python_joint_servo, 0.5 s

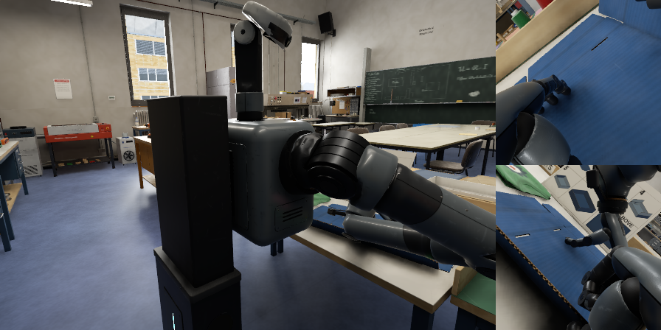R joints 38 56 -77 124 -2 -54 78, 492 -33 837, 21 11 -97, 89 39 24, 1, tips 17 23 108, 24 36 72, 6 44 75, -13 40 67. L joints 62 21 -55 51 91 -61 -55, 665 10 800, 0 0 -100, -13 99 0, 96, tips 17 36 107, 32 -130 106, 6 -131 107, -21 -131 104. Torso joints 637. Base. Camera -327 -502 1292, 58 79 -22, 80 -59 -2
right.servo_j([0.668, 0.984, -1.346, 2.166, -0.037, -0.939, 1.368])
right.gripper.move(0.001)
right.move_thumb(0.017, 0.023, 0.108)
right.move_index(0.024, 0.036, 0.072)
right.move_middle(0.006, 0.044, 0.075)
right.move_ring(-0.013, 0.040, 0.067)
left.servo_j([1.079, 0.363, -0.953, 0.891, 1.594, -1.057, -0.966])
left.gripper.move(0.096)
left.move_thumb(0.017, 0.036, 0.107)
left.move_index(0.032, -0.130, 0.106)
left.move_middle(0.006, -0.131, 0.107)
left.move_ring(-0.021, -0.131, 0.104)
torso.move(0.637)
base.move(0.000, 0.000, 0.000)

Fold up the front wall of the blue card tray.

right.servo_j([0.671, 0.982, -1.345, 2.158, -0.031, -0.933, 1.366])
right.gripper.move(0.000)
right.move_thumb(0.017, 0.022, 0.107)
right.move_ring(-0.013, 0.040, 0.066)
left.servo_j([1.085, 0.319, -0.951, 0.808, 1.598, -1.051, -1.014])
left.move_thumb(0.017, 0.037, 0.106)
left.move_middle(0.006, -0.131, 0.108)
base.move(0.000, 0.000, 0.001)
